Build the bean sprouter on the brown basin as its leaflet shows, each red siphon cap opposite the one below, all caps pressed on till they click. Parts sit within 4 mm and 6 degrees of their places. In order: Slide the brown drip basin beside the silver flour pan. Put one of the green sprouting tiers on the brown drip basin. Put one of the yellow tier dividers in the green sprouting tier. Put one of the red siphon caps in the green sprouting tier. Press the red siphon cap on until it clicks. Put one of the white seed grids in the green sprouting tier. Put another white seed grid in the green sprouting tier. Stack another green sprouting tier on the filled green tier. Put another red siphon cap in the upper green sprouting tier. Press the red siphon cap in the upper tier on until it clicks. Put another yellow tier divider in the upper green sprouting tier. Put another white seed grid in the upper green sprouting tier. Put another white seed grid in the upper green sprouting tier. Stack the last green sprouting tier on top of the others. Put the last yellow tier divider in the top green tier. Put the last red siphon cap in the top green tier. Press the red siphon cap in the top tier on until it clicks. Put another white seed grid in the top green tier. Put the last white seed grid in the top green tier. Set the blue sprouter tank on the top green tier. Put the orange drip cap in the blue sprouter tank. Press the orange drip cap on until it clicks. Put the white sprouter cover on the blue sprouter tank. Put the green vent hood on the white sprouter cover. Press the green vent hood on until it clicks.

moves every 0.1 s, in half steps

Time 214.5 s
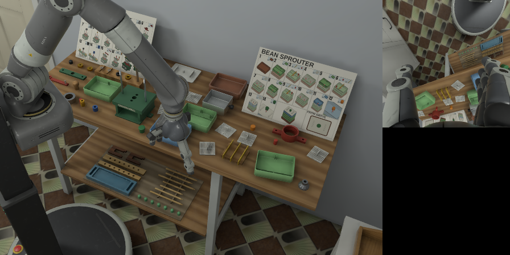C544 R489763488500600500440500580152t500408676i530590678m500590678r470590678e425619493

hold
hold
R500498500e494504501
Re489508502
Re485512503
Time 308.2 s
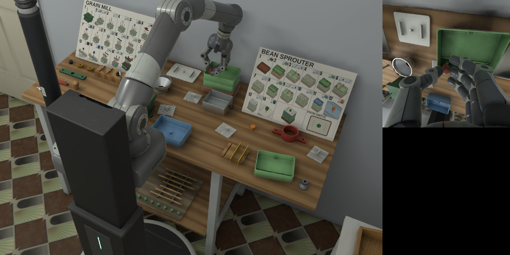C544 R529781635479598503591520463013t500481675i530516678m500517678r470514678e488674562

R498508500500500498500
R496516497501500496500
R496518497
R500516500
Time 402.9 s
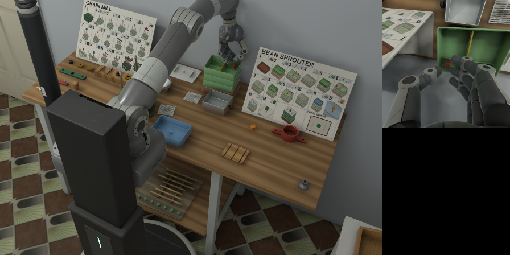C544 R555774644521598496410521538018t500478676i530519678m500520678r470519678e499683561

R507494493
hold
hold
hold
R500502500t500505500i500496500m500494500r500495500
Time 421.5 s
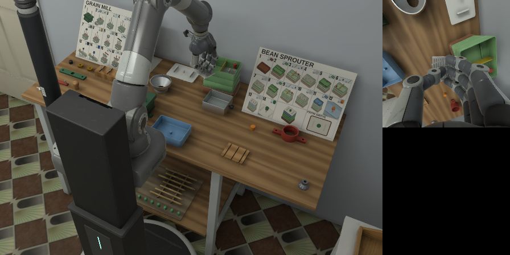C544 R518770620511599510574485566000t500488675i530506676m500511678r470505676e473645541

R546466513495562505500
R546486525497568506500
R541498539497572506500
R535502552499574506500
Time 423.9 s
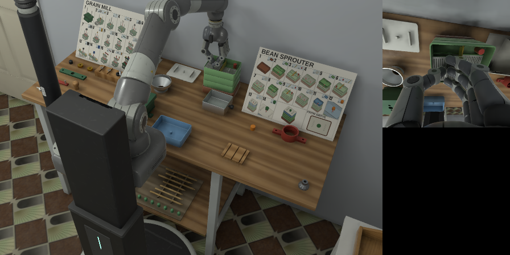C544 R532776642505600491592492462000t500488675i530506676m500511678r470505676e478678568

R498514498
R498512498
R500510500
hold
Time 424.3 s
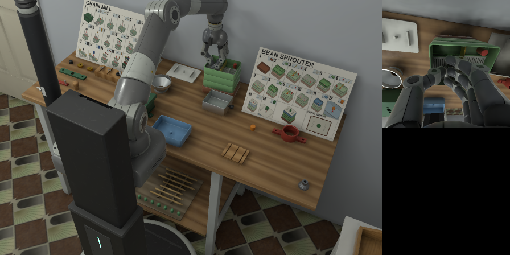C544 R532779641505600491592492462000t500488675i530506676m500511678r470505676e478679569

hold
hold
R500500500t500504499m500495498
Rt500501500m500498500
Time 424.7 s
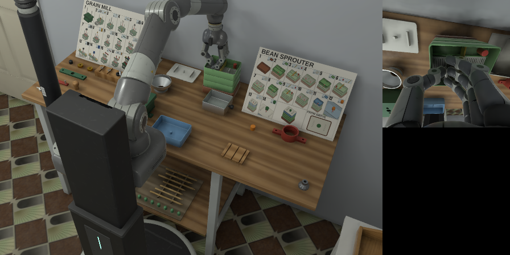C544 R532780641505600491592492462000t500488675i530506676m500511678r470505676e478679569

Rt500499500i500501500m500501500r500501500
Rt500498500i500503500m500502500r500503500
Rt500497499m500503499
hold
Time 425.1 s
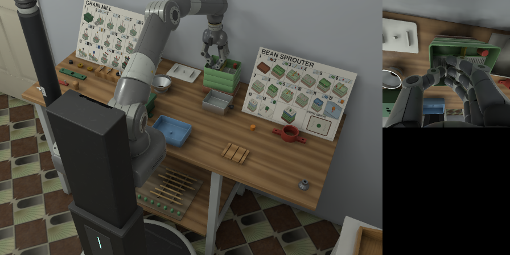C544 R532780642505600491592492462005t500486675i530509676m500513678r470508676e478679569

Rt500499500i500502500m500502500r500502500
Ri500504501r500505501
R500498500t500499501i500504501r500505501
R500492500i500504501r500505501
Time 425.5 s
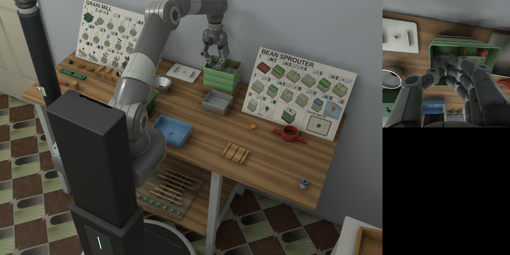C544 R532780642505600491592492462007t500484675i530512677m500515678r470512677e478679569

R500484500t500499501i500503501r500503501
R500474500
R500468498
R500468498
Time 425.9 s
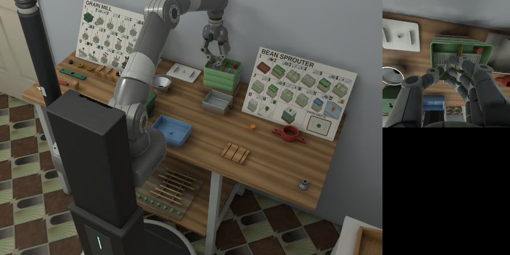C544 R532775641505600491592492462008t500483676i530514678m500515678r470514678e478677568

R500472500
R500484500
R500496500
hold
hold
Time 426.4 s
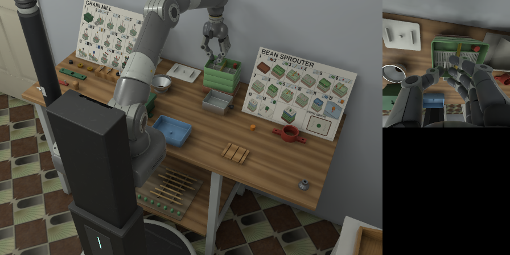C544 R532771641505600491592492462008t500483676i530514678m500515678r470514678e477676567

R487480483500488500500t500497500i500503500m500502500r500503500
R475464462502476500500
R462468442504464503500
R455488428501456504500
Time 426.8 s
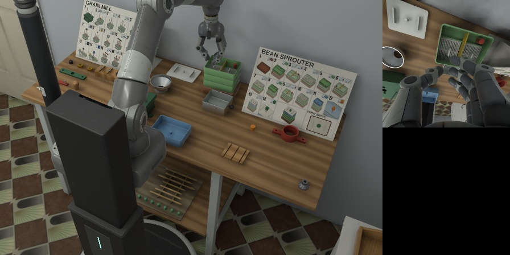C544 R527766634505600494598494479012t500481676i530517678m500516678r470516678e473663560

R449506419501448504500
R442518411501442504500
R439530407501440506500
R439542405498440508500
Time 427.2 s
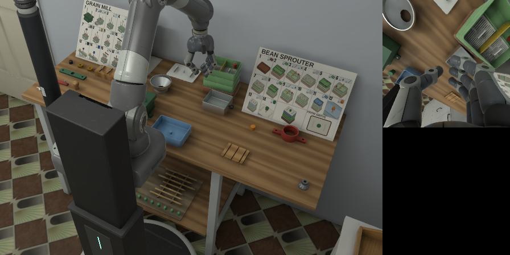C544 R513771612503600498596497528013t500481676i530517678m500517678r470517678e469647545

R441550407499442506500
R440550409499442506500
R441548407497442507500
R441550407497442507500
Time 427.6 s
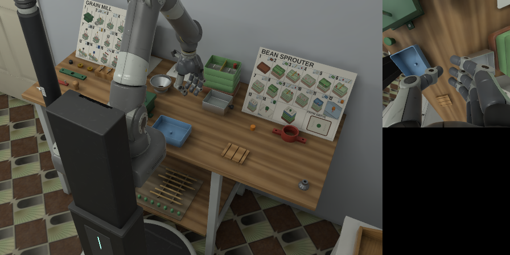C544 R501781594501600498577501563013t500481676i530517678m500517678r470517678e469640535

R443556414497444506500
R450558423497450506500
R462558442497462504500
R477556463497476504500
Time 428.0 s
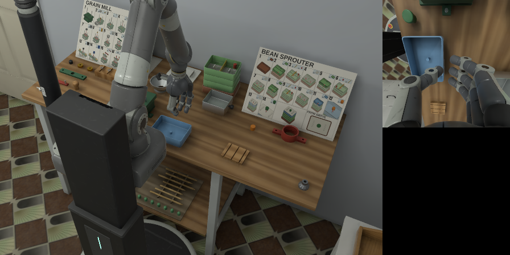C544 R490795576498600496546505589013t500481676i530517678m500517678r470517678e472639533

R487540481498488502500
R495518493
R498502498
hold
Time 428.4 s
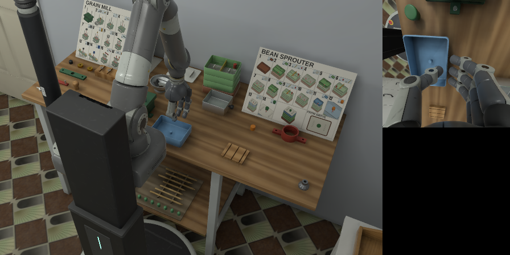C544 R489799574498600495543505590013t500481676i530517678m500517678r470517678e473642536

hold
hold
R500512500
R500524500
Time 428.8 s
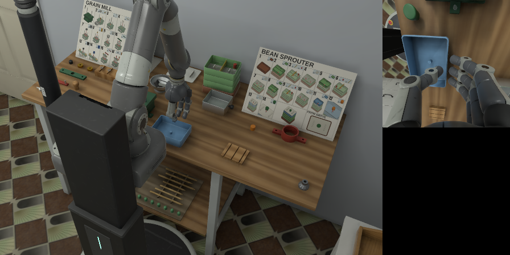C544 R489800574498600495543505590013t500481676i530517678m500517678r470517678e473642537

R500528502502498502500
R500524500
R500520498500500500500
R500514500
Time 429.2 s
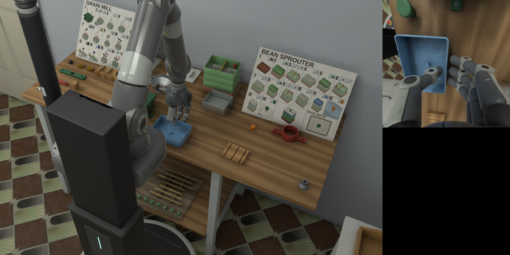C544 R489805574497600495543506590013t500481676i530517678m500517678r470517678e476646541

hold
R500502500
hold
hold
Rt500504500i500496500m500495500r500496500
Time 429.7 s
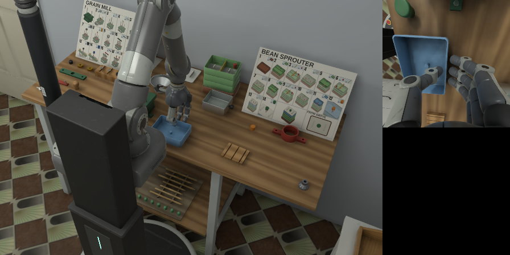C544 R489806574497600495543506590013t500481676i530517678m500517678r470517678e476646542

Rt500505500m500494500
Rt500505500i500496500r500495500
Rt500505500i500495500m500494500r500495500
Rt500505500m500495500r500495500
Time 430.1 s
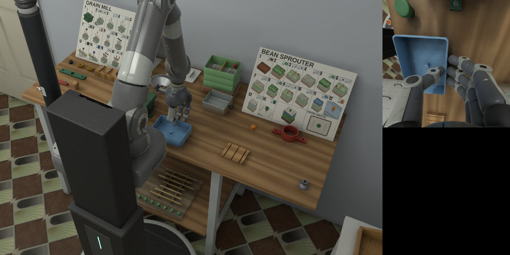C544 R489806574497600495543506590002t500485676i530513678m500511679r470512678e476646542

Rt500505500i500495500r500495500
Rt500501500i500499500m500498499r500499500
Rt500509496i500496498m500493497r500496498
Rt500518491i500492496m500489495r500492496
Rt500524486i500488494m500485493r500488494
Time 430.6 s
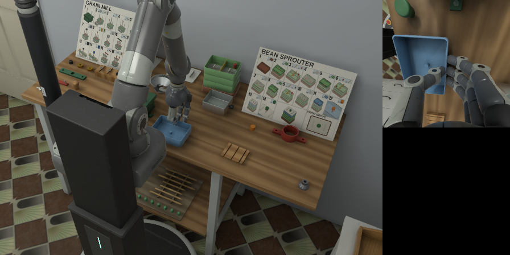C544 R489806574497600495543505590000t500488676i530509677m500509679r470509678e476646542

R500496500t500523487i500489495
R500478500t500523488r500488495
R502456502498504502500i500489495
R511434514498522502500m500485493
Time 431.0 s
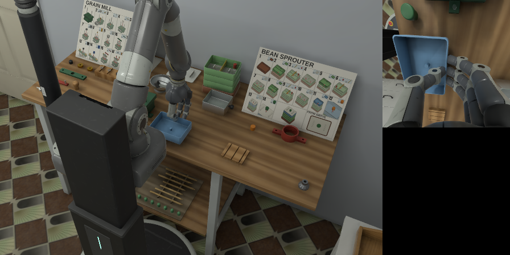C544 R489802575497600495544506590000t500488675i530509677m500509678r470509677e475644538

R523422527498542502500
R529426538498558502500
R534438543498568500500
R538446546500572500500e495496493
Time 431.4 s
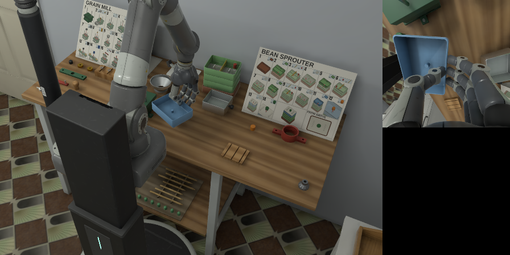C544 R496784584495600496581506558000t500488675i530509677m500509678r470509677e470638532

R538450546500574502500
R538452546500574502500
R536454548500572500500
R536452548500572500500
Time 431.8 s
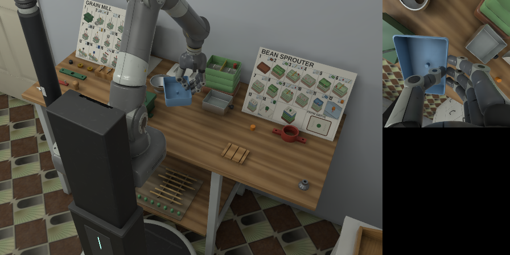C544 R504774594493600500600507505000t500488675i530509677m500509678r470509677e469638532

R536452546500572500500
R538452544500572500500
R536454546500572500500
R536456546500572500500
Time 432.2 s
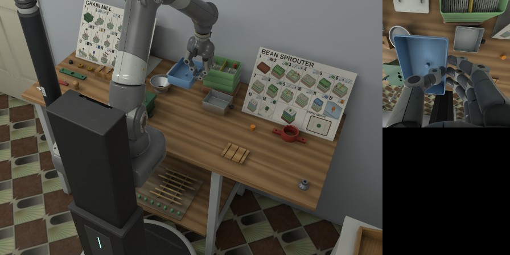C544 R512763605494600503587507451000t500488675i530509677m500509678r470509677e467640535

R536462546502572500500
R536476546502572500500
R536486548500574500500
R535492550500574500500
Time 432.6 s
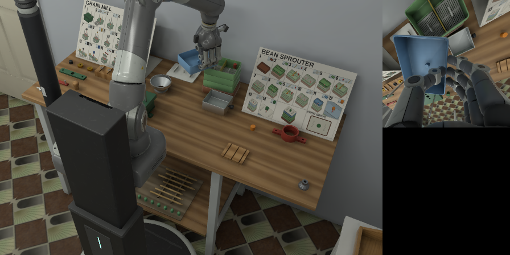C544 R520758616497600506546507412000t500488675i530509677m500509678r470509677e466644542

R537492548502574500500
R538492546502574500500
R538494546502574498500
R532504545502568498500
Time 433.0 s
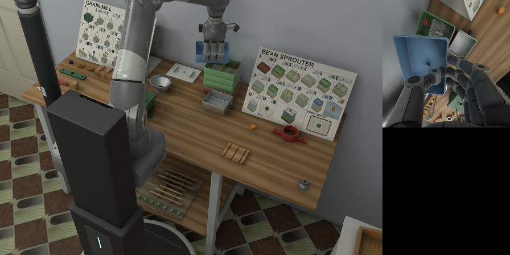C544 R528757626501600507491507401000t500488675i530509677m500509678r470509677e465653552

R529512538500560500500
R523522527500544500500
R513528517502526498500
R505520507502512498500
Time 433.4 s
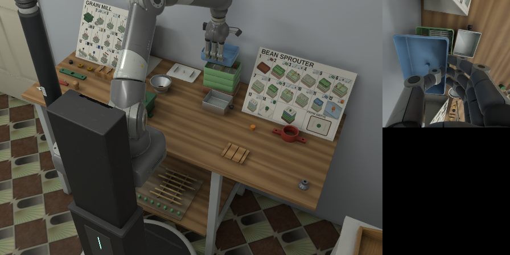C544 R532762632502600506464506407000t500488675i530509677m500509678r470509677e465661560

R504506503502504498500
R502500500502502498500
hold
hold
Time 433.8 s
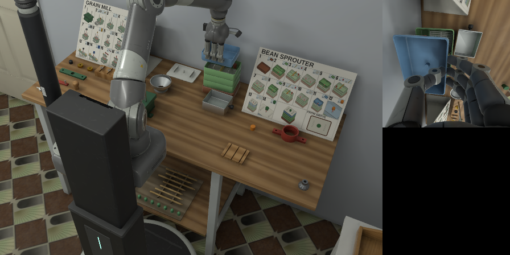C544 R533763632503600507461507408000t500488675i530509677m500509678r470509677e465662561

hold
R505502495
R509506487
R512508482500498502500
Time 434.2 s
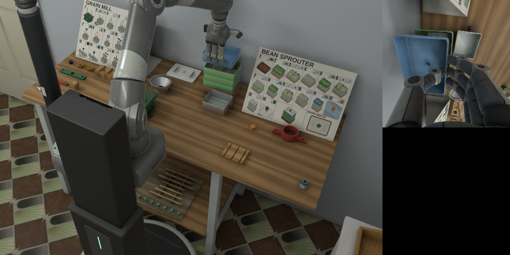C544 R533764631503600506461507408000t500488675i530509677m500509678r470509677e465662561

R514510482
R513512484
R509514487
R503510493
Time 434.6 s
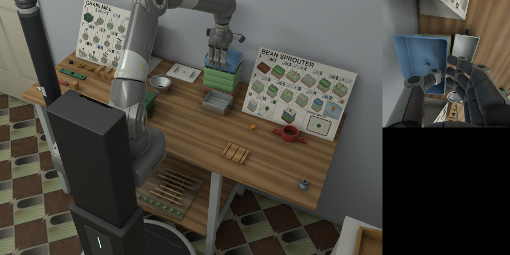C544 R536767627502600506462506408000t500488675i530509677m500509678r470509677e467662560

R500508498
R500508500
R500510500
R500508500
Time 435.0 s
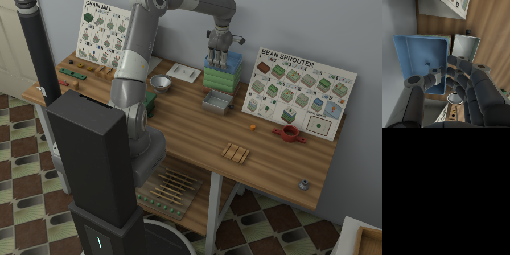C544 R536770627502600506462506408000t500488675i530509677m500509678r470509677e468663561

R500506500
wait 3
Rt500512494i500495498m500492497r500494497
Rt500501500i500499500m500499500r500499500
Rt500498500i500501500m500501500r500502500
Rt500498500i500503500m500503500r500503500
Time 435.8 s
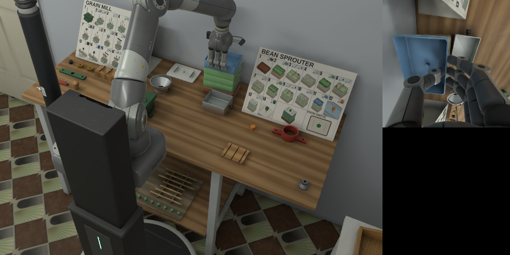C544 R536770627502600506462506408000t500487676i530510678m500509679r470509678e468663561

R500500500t500497499i500504499m500504499r500504499
Rt500495499i500506500m500508499r500506500
Rt500495500m500506500
Rt500497500
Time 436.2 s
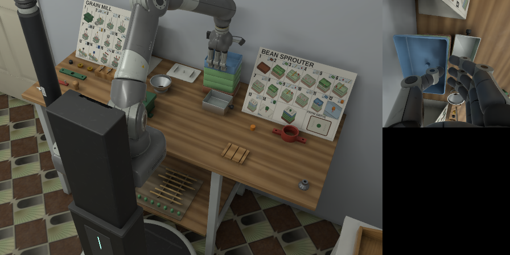C544 R536770627502600506462507408008t500483675i530514677m500515678r470514677e468663561

Rm500501500
hold
R500496500
R500488500
R500478500
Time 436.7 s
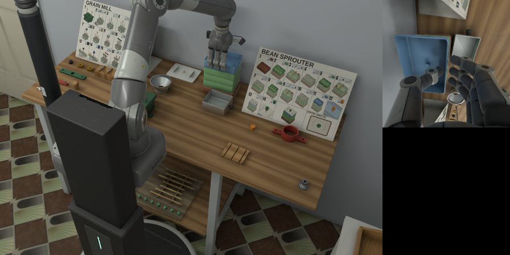C544 R536769627502600506462507408012t500481675i530517678m500517678r470516678e468662561

R500470498
R500468498
R500470500
R500478500
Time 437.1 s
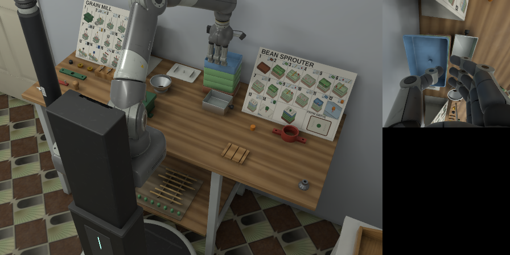C544 R536762627502600507462507408013t500481675i530517678m500517678r470516678e467660559

hold
hold
hold
R509482483498494502500t500491500i500509500m500509500r500509500
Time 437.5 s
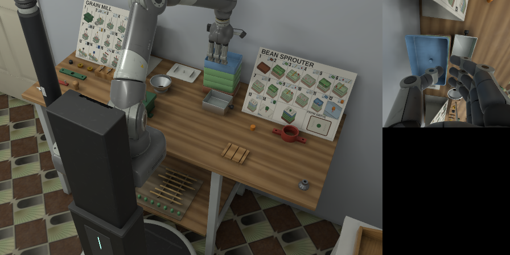C544 R536761627502600506462507408013t500481675i530517678m500517678r470516678e467660559

R523466464498486502500t500489500i500510500m500510500r500511500
R543476437498476502500
R555498417496470501500t500495500
R558524413494468501500
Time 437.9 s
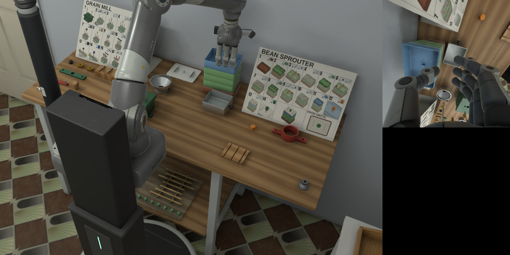C544 R543757617501600505475505403031t500472676i530526678m500526678r470526678e472655553

R553544419494470501500
R550564422494472501500
R549576424496472501500
R549582424496472499500
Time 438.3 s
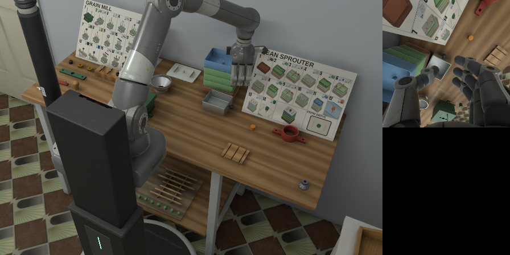C544 R556770597499600500501500400033t500471676i530526678m500527678r470527678e482656551

R549582424496472499500
R547582426494472499500
R546584430496474497500
R540582439498478498500
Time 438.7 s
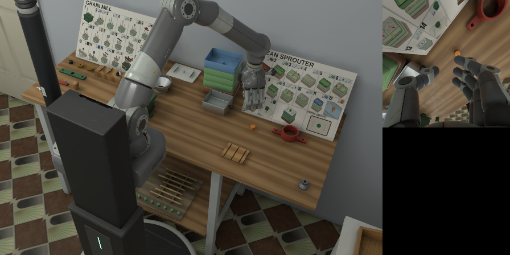C544 R567789580500600496523497403033t500471676i530526678m500527678r470527678e494663550

R530576449496482497500
R519564467498488498500
R512548482500494498500
R506526491
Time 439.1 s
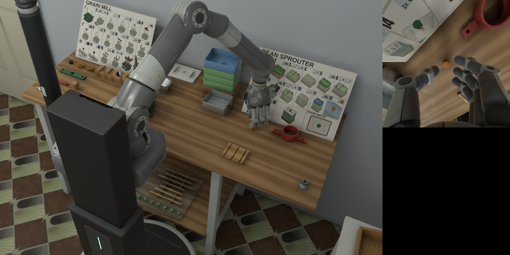C544 R573804572501600495533495406033t500471676i530526678m500527678r470527678e502670550

hold
hold
hold
R500512500
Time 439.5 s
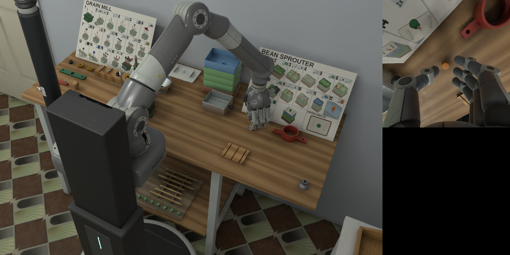C544 R573805572502600495533495406033t500471676i530526678m500527678r470527678e502670550

R500524500
R500528500
R500524500
R500518500
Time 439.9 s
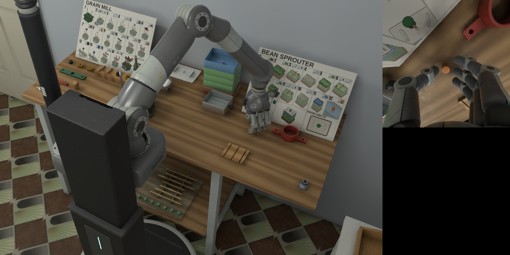C544 R573810572502600495532495406033t500471676i530526678m500527678r470527678e504673552

R500514500
Re507504497
hold
hold
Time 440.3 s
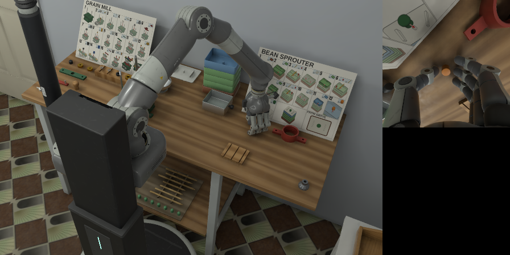C544 R573812572501600495532495405032t500471676i530526678m500527678r470527678e505674551

hold
Rt500503500i500497500m500496500r500496500
R500500500t500504500i500496500m500495500
Rt500504500r500496500
Rt500504500i500496500m500495500r500496500
